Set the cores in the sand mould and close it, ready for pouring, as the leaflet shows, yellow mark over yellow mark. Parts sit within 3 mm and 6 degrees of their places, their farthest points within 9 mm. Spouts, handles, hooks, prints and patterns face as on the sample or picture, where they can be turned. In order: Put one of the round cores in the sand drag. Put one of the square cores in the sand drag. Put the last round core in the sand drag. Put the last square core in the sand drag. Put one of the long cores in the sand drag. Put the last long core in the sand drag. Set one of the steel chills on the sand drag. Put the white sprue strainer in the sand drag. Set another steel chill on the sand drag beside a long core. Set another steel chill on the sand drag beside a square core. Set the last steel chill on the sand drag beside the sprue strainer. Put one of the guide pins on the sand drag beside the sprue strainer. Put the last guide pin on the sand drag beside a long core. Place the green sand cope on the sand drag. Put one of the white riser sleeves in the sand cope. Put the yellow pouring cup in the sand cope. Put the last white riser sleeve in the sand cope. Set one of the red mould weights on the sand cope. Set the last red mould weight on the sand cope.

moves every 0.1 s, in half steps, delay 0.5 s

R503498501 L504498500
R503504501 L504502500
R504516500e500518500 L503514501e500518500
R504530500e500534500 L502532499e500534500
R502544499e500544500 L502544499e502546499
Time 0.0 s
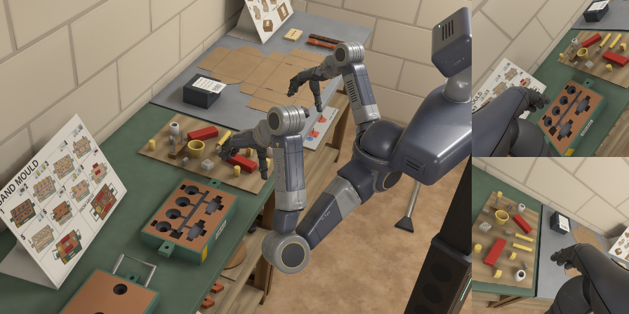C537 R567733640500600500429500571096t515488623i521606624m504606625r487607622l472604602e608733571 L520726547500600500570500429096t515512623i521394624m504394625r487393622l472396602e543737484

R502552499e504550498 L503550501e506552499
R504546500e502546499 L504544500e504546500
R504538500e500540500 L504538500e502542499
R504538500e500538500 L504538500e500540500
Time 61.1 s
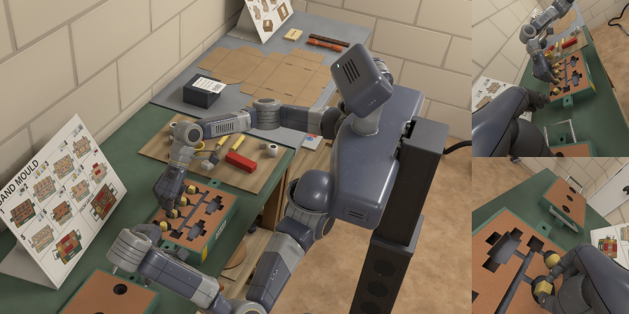C537 R470789566501600500457500410008t515530624i516561625m506545563r490542556l478541551e539747639 L465754488502598517493517402096t515512623i521394624m504394625r487393622l472396602e519754446

R504480503t500497500i500503500e496484502
R506464508500504500500m500500503l500500503
R517462529500514500500t500499500m500500502r500500502l500500502
R530470555500524500500m500500502r500500502
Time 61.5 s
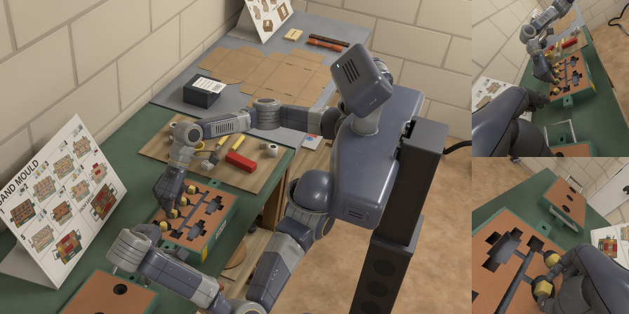C537 R470789566501600500457500410012t515527624i515566625m506543566r490541559l478541553e539747639 L465754488502598517493517402096t515512623i521394624m504394625r487393622l472396602e519754446

R538478575500530500500m500500502e551494566
R542484584500534500500m500500502l500500501e562494570
R542490584500536500500m500501502e568498564
R543494581500536500500e568500555
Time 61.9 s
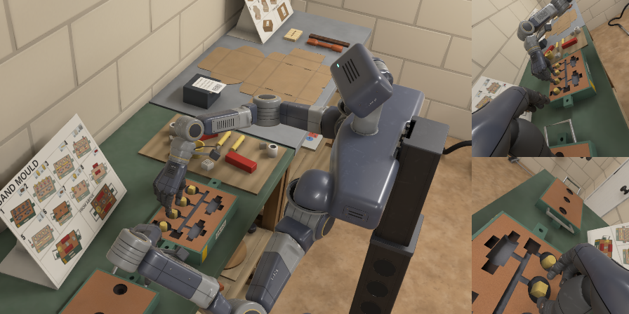C537 R471783569501600500453501412016t515525624i515569625m506543571r490540564l479540558e540743642 L465754488502598517493517402096t515512623i521394624m504394625r487393622l472396602e519754446

R544496583500536500500e573500551
R542498584500536500500r500500501e574500546
R540498585500536500500e572502537
R543500586500536500500e574502532
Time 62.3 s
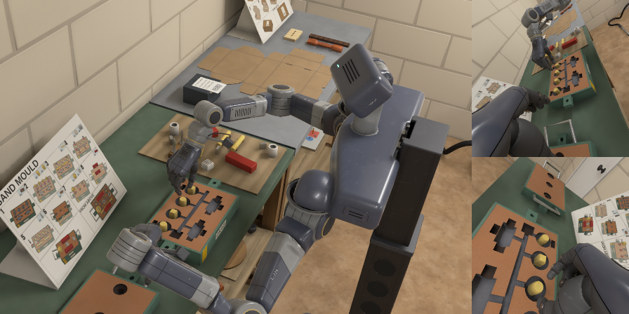C537 R480780587500600500432500427016t515524624i515569625m507543573r490540565l479539559e554742657 L465754488502598517493517402096t515512623i521394624m504394625r487393622l472396602e519754446

R543500586502536499500
R542502584502536499500
R542502584500536500500
R542504584500536500500e572502511
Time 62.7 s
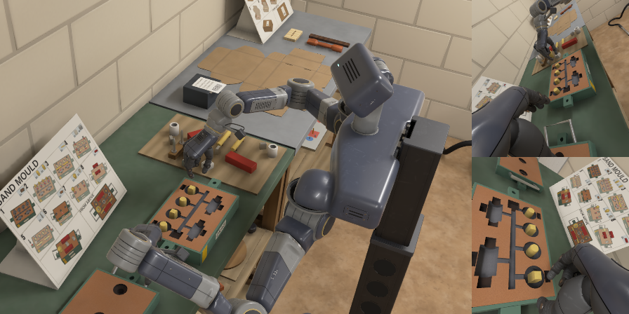C537 R489779605500600499414499448017t515524624i515569625m507543574r490540566l478539560e571743668 L465754488502598517493517402096t515512623i521394624m504394625r487393622l472396602e519754446

R542504584500536500500e571498507
R542506584500534500500e565504501
R542508584499536498500e564506499
R542508584502536499500e558504495
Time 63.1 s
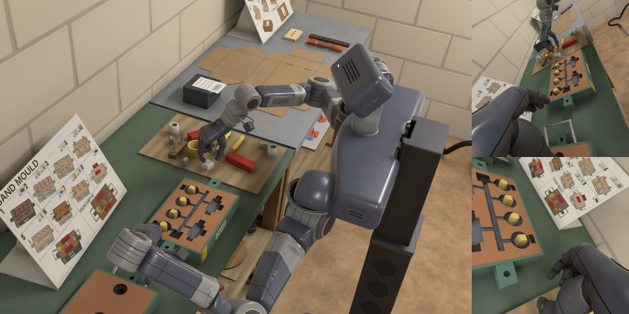C537 R498780624499600500403499475017t515524624i515569625m507543574r490540566l479539560e588744673 L465754488502598517493517402096t515512623i521394624m504394625r487393622l472396602e519754446

R542510584502536499500e555504493
R541512582500536500500e551506490
R540516580500534500500
R538520575500532500500
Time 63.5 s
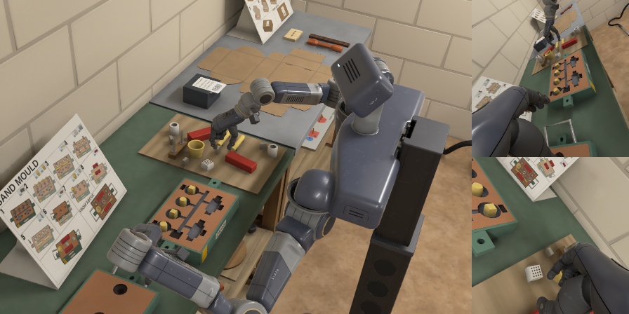C537 R507781643500600499400500502017t515524624i515569625m507543574r490540566l479539560e604745674 L465754488502598517493517402096t515512623i521394624m504394625r487393622l472396602e519754446

R527524554502524499500
R516524532502514499500
R507514514
R504504503
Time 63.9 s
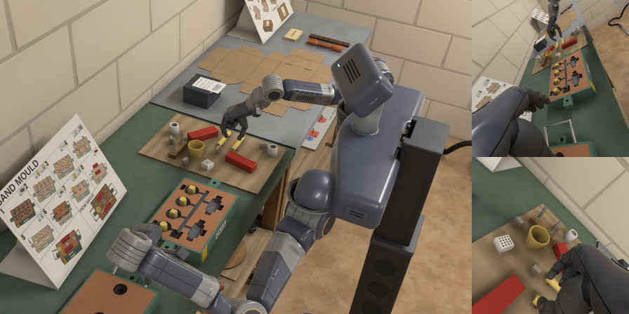C537 R515784661500600500404500529017t515524624i515569625m507543574r490540566l479539560e617747671 L465754488502598517493517402096t515512623i521394624m504394625r487393622l472396602e519754446

hold
hold
R500512500
R500526500500502500500e498510496
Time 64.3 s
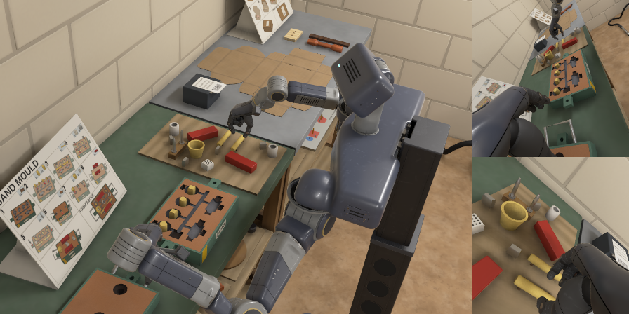C537 R519789670500600500409500541017t515524624i515569625m507543574r490540566l479539560e621750669 L465754488502598517493517402096t515512623i521394624m504394625r487393622l472396602e519754446

R499532498e498512496
R500532500e500514496
R503526501
R502518499
R502508499
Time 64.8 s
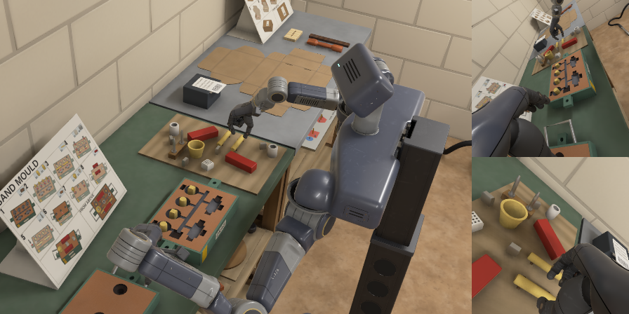C537 R519791670500600500409500541017t515524624i515569625m507543574r490540566l479539560e621752669 L465754488502598517493517402096t515512623i521394624m504394625r487393622l472396602e519754446

R502502499
hold
Rt500504500i500496500
hold
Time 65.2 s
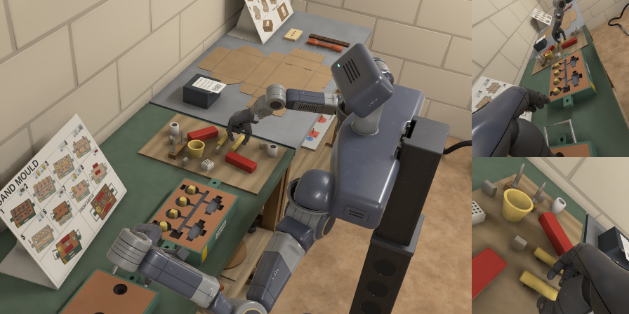C537 R519797670500600500409500542017t515524624i515569625m507543574r490540566l479539560e621754668 L465754488502598517493517402096t515512623i521394624m504394625r487393622l472396602e519754446

Rt500504500
Rt500504500i500496500
hold
Rt500503500i500496500
Rt500503500i500496500
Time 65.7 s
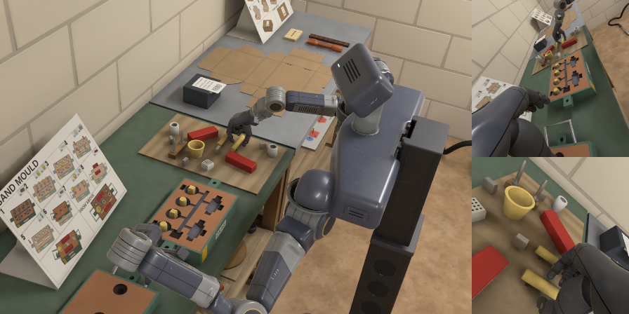C537 R519798670500600500409500542014t515526624i515567625m507543574r490540566l479539560e621755668 L465754488502598517493517402096t515512623i521394624m504394625r487393622l472396602e519754446

Rt500503500i500501500
Rt500504500i500501500
Rt500501499i500496499
Rt500504499i501491498m500500498r500500498l500500499
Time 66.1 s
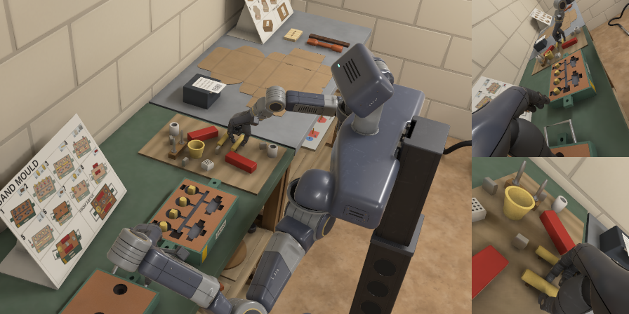C537 R519798670500600500409500542008t515531624i515564625m507544574r490540566l479539560e621755668 L465754488502598517493517402096t515512623i521394624m504394625r487393622l472396602e519754446

Rt501508497i502487496m500500497r500500497l501500497
R501486497t501510497m500500497
R501462493m500500497r500500497l501500497
R498444474m500500497r500500497
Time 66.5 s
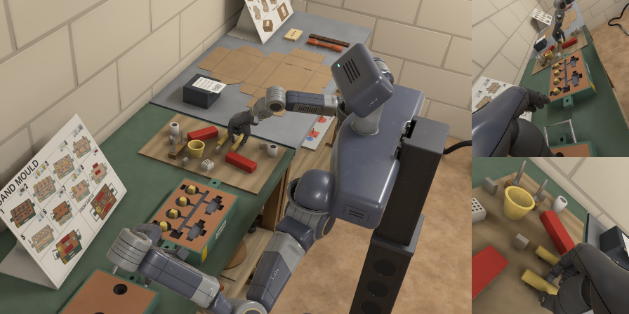C537 R519798670500600500409500542005t515534624i515564626m507544574r490540566l479539560e621755668 L465754488502598517493517402096t515512623i521394624m504394625r487393622l472396602e519754446

R490436445m500500497l500500498e467468519
R483442417t501510497m500500497r500500497l500500498e453470522
R480456403e436478519
R480470398m500500497r499500497l500501498e425484515
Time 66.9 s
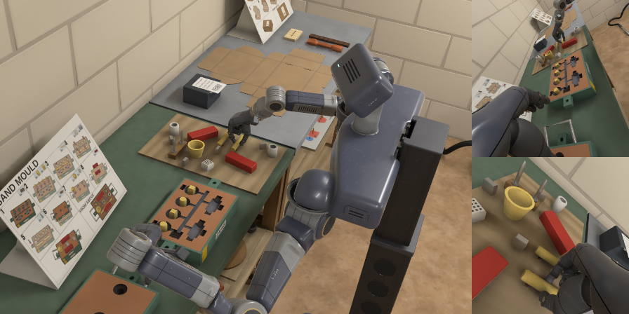C537 R519796669500600500409500542004t515533624i516561625m507544571r491540563l479540557e621753668 L465754488502598517493517402096t515512623i521394624m504394625r487393622l472396602e519754446

R479478396e414484512
R480484394500498500500m500500497r500501498l500501498
R478488394
R478492394e387490485
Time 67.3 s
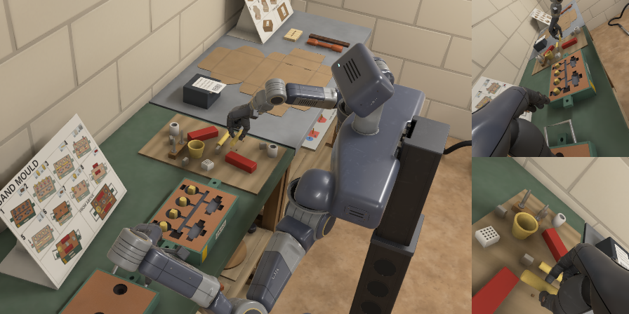C537 R516783656500600500409500542004t515533624i516561625m507544567r491540560l479540554e611747672 L465754488502598517493517402096t515512623i521394624m504394625r487393622l472396602e519754446

R479494392m500501499r499501499l500501499e381488472
R479498392e382494461
R480502394e387498449
R480506394500498500500r500502499e392496436
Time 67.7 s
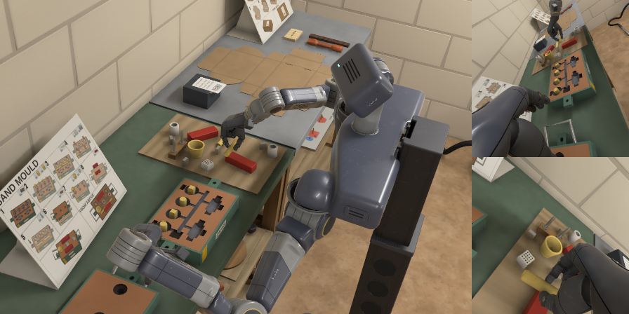C537 R511779632500600500409500541004t515533624i516561625m507544564r490541557l478541552e590745673 L465754488502598517493517402096t515512623i521394624m504394625r487393622l472396602e519754446

R478510394e399496428
R482514402e415504424
R486518415e436510429
R489522438e459510449
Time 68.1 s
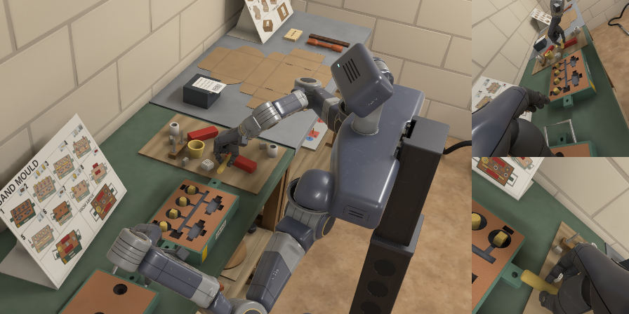C537 R506778608500600500409500541004t515533624i516561625m507545563r490542556l478542551e563743664 L465754488502598517493517402096t515512623i521394624m504394625r487393622l472396602e519754446

R495526462498498501500e480514470
R498522483e493510486
R503510496
hold
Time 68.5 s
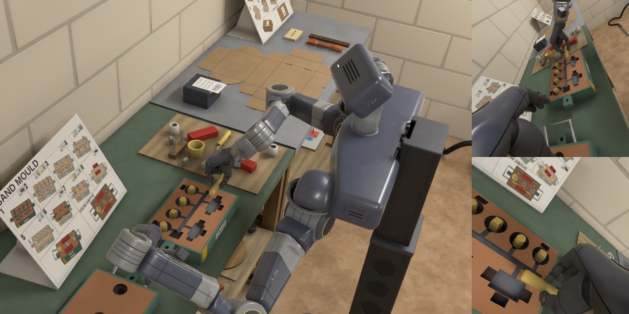C537 R501781586500600501408500540004t515533624i516561625m507545563r490543556l478542551e544743648 L465754488502598517493517402096t515512623i521394624m504394625r487393622l472396602e519754446

hold
hold
R503502501500502500500
R503506501502504499500
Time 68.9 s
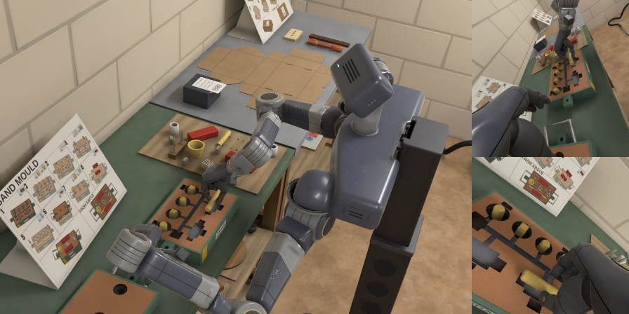C537 R499786578500600500408500540004t515533624i516561625m507545563r490543556l478542551e542745643 L465754488502598517493517402096t515512623i521394624m504394625r487393622l472396602e519754446

R503508501
R503506501
R504506503
R504508503
R503506501
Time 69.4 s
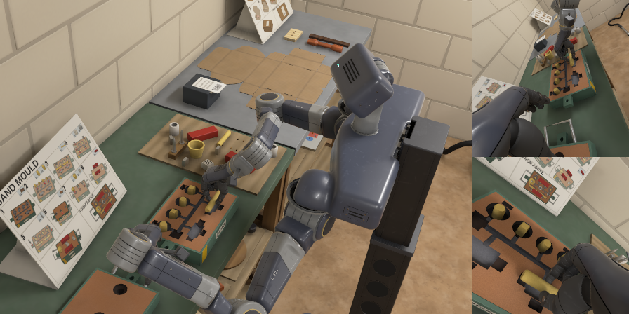C537 R500787578500600500409500541004t515533624i516561625m507545563r490543556l478542551e541745643 L465754488502598517493517402096t515512623i521394624m504394625r487393622l472396602e519754446

hold
hold
Rt501508498i501493498
Rt500503499i500498499
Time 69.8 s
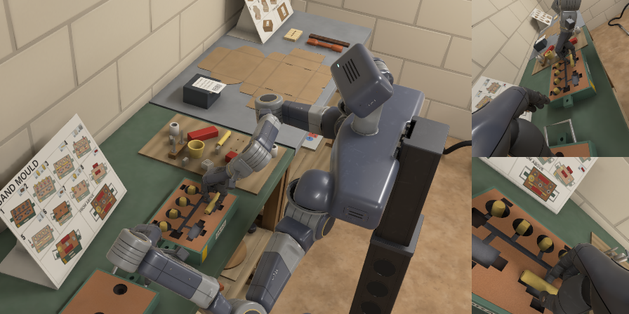C537 R500788578500600501409500541004t515533624i516561625m507545563r490543556l478542551e542746643 L465754488502598517493517402096t515512623i521394624m504394625r487393622l472396602e519754446

Rt500499500i500501500
Rt500497500i500502500
R503500501i500502500
Rt500497500
R504498500t500494501i500503500m500500501
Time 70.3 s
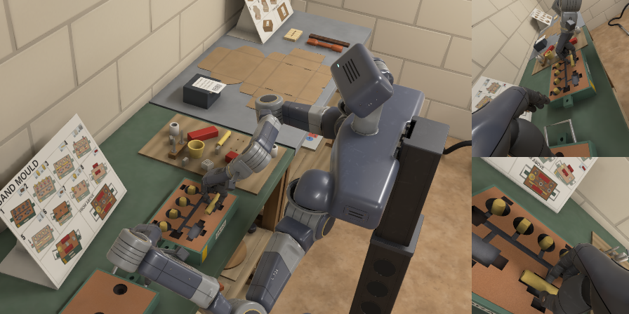C537 R500789578500600501409500541004t515534624i515561625m507545563r490543556l478542551e542746643 L465754488502598517493517402096t515512623i521394624m504394625r487393622l472396602e519754446

R504484503t500491501i500504500m500501503r500499502l500499501
R504468512t500489501m500498507r500498506l501498505
R504466538t500495500m499498508r500498504l500498504
R505474569t500499500m499499507r500499506l501499506e540482554
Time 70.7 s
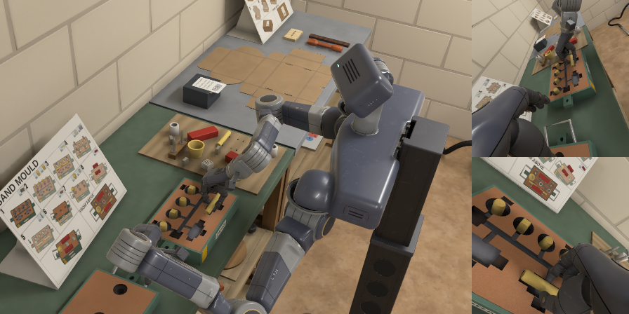C537 R499789578500600501409500541006t515533623i515564625m507545563r490543556l478542551e542746643 L465754488502598517493517402096t515512623i521394624m504394625r487393622l472396602e519754446

R507482590t500502500i499501500r500499505e562486570
R508488601r500499505l501500504e576492571
R507490604m500500501r500500502
R506492602m500500501r500500501
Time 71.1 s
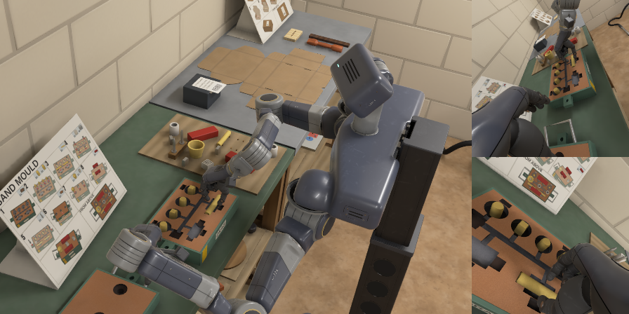C537 R500785580500600501409500541017t515524624i515568625m507544568r490541560l478540554e543745646 L465754488502598517493517402096t515512623i521394624m504394625r487393622l472396602e519754446

R506496602e592500550
R509498603e592498541
R508500606e593502534
R507502604e586504524
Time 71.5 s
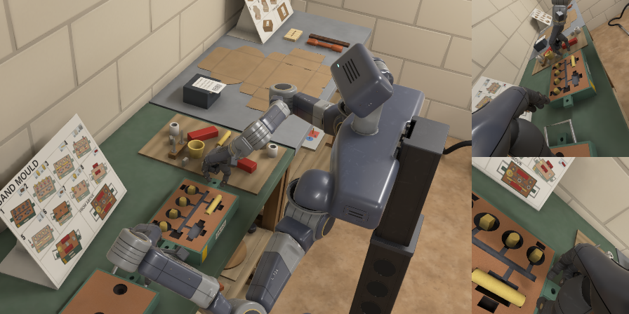C537 R501781600500600501409500541016t515525624i515569625m506544573r490540566l479539559e560743662 L465754488502598517493517402096t515512623i521394624m504394625r487393622l472396602e519754446

R507502604e580504516
R506504602500498500500e572504511
R506508602e563508504
R508510601e555508502
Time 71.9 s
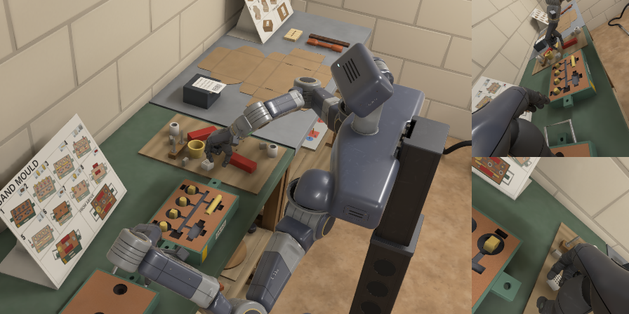C537 R502781623500600501409500541016t515525624i515569625m506543574r490540566l479539560e580743671 L465754488502598517493517402096t515512623i521394624m504394625r487393622l472396602e519754446

R506514597e545506500
R507520590e532506497
R506524562
R504524534
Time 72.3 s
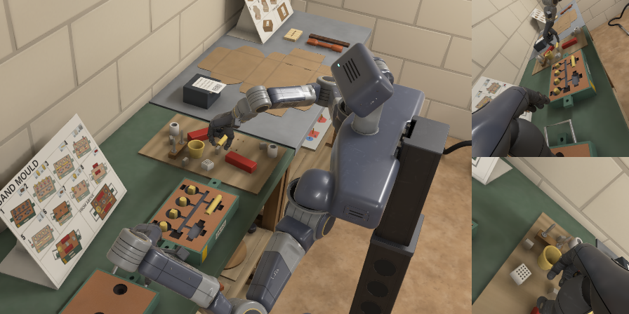C537 R503782646501600501408500540016t515525624i515569625m506543574r490540566l479539560e597744674 L465754488502598517493517402096t515512623i521394624m504394625r487393622l472396602e519754446

R502514513
hold
R502500499
hold
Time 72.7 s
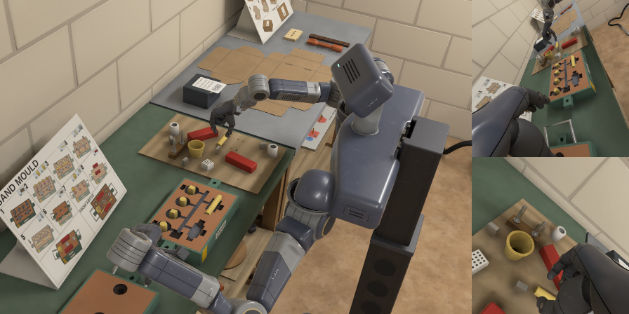C537 R504785667501600500408500540016t515525624i515569625m506543574r490540566l479539560e605746673 L465754488502598517493517402096t515512623i521394624m504394625r487393622l472396602e519754446

R502502499
R500512500498502501500
R500526500
R500534500499502503500
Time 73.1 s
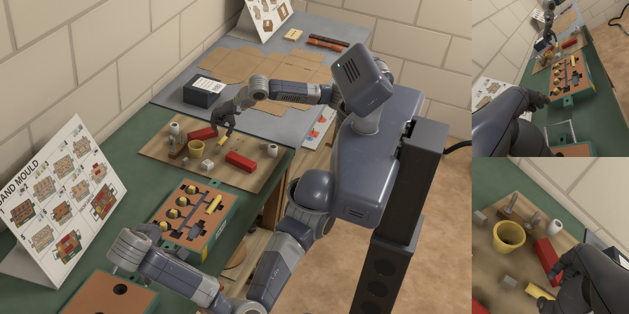C537 R504788670501600501408500540016t515525624i515569625m506543574r490540566l479539560e605747673 L465754488502598517493517402096t515512623i521394624m504394625r487393622l472396602e519754446

R502534499
R502528499
R503520501
R503510501
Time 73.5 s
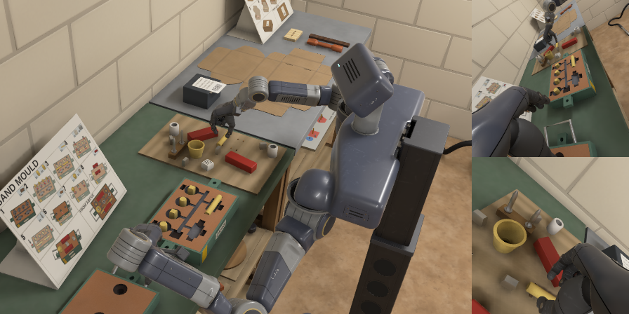C537 R504791670500600500409500541016t515525624i515569625m506543574r490540566l479539560e605749672 L465754488502598517493517402096t515512623i521394624m504394625r487393622l472396602e519754446

hold
hold
Rt500504500i500497500
Ri500496500
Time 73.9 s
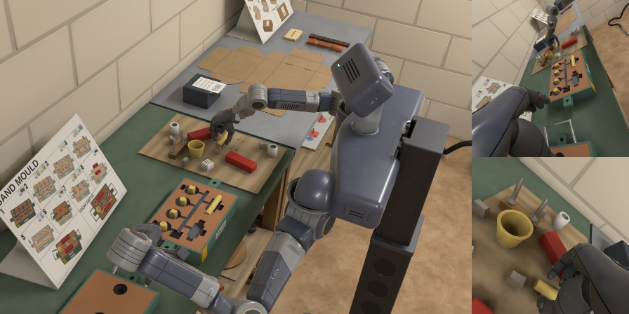C537 R503798670499600500409500542016t515525624i515569625m506543574r490540566l479539560e606753671 L465754488502598517493517402096t515512623i521394624m504394625r487393622l472396602e519754446

Rt500504500i500496500
Rt500504500i500496500
Ri500496500
Rt500503500i501495500
Rt500504500i501495500
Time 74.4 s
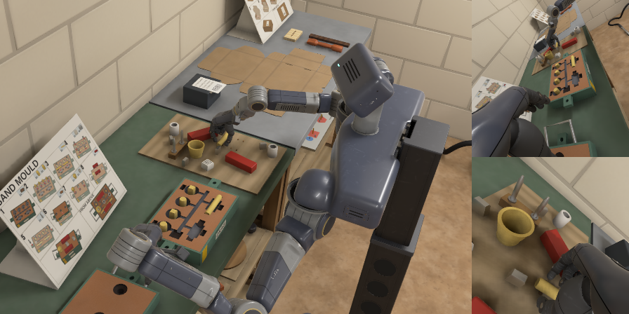C537 R504798670499600500409499542014t515527624i515568625m506543574r490540566l479539560e606754671 L465754488502598517493517402096t515512623i521394624m504394625r487393622l472396602e519754446

Ri500499500
Rt500502499i500497499
Rt501506498i501493498m500500498r500500498l500500498
Rt501510496i502488496m500500497r500500497
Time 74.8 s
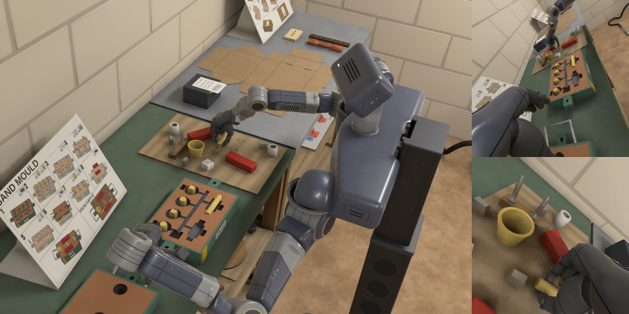C537 R503798670499600500409499542007t515531624i515563625m506543574r490540566l479539560e606753671 L465754488502598517493517402096t515512623i521394624m504394625r487393622l472396602e519754446

Rt501510497m500500497r500500497l501500497
R502494499t501510497m500500497r500500497e496488504
R502474495m500500497r500500497l501500498
R500454487m500500497r500500497l500500498
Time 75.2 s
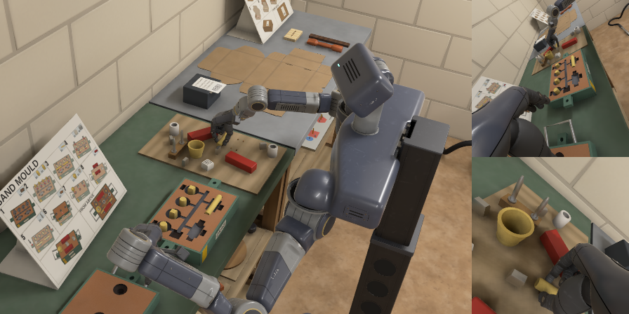C537 R504798670499600500409499542005t515532624i515562626m506544574r490540566l479539560e606753671 L465754488502598517493517402096t515512623i521394624m504394625r487393622l472396602e519754446

R496440462m500500497r500500497l500500498
R492436435
R488444414m500500497r500501497l500501498e451468509
R487458403e439474504
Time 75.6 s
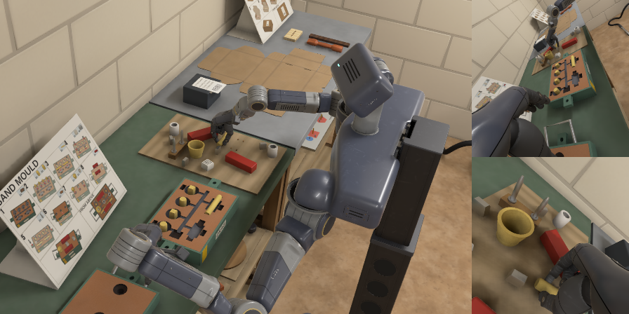C537 R503797669499600500409499542004t515533624i516561625m506544570r490540562l479540556e606751672 L465754488502598517493517402096t515512623i521394624m504394625r487393622l472396602e519754446

R486470397m500500497l500501498e429484497
R486478397e422484492
R488484396m500501498r499501499l500501499e418484488
R487486394500498500500e411486480
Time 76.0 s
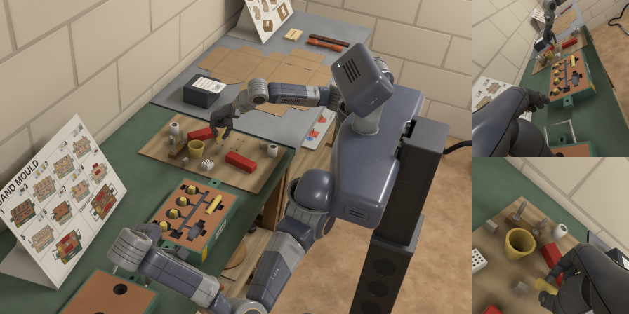C537 R502784659499600500409499542004t515533624i516561625m506544567r490540559l479540554e599745674 L465754488502598517493517402096t515512623i521394624m504394625r487393622l472396602e519754446

R486490393e407490471
R486492395r500502499l500500499e404490461
R486496395e404490452
R486498395e407492444
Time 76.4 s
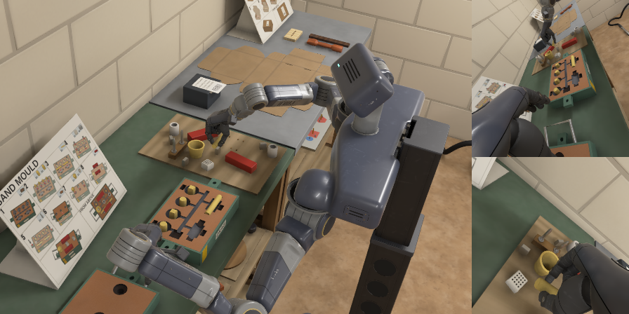C537 R499778636499600500409499542004t515533624i516561625m506544563r490541557l478541552e583742672 L465754488502598517493517402096t515512623i521394624m504394625r487393622l472396602e519754446

R487500394e411494435
R488500396500498500500e417492428
R488502396e425496421
R488504396e432498418
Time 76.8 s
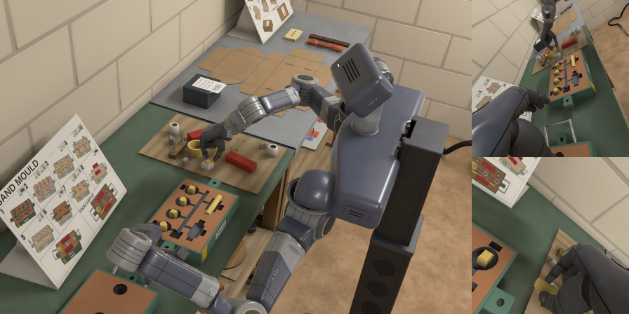C537 R495777612499600500409499541005t515533624i516561625m506545563r490543556l478542551e562739664 L465754488502598517493517402096t515512623i521394624m504394625r487393622l472396602e519754446

R487508394e439500410
R486510395e448502410
R486512397e456498408
R488514401
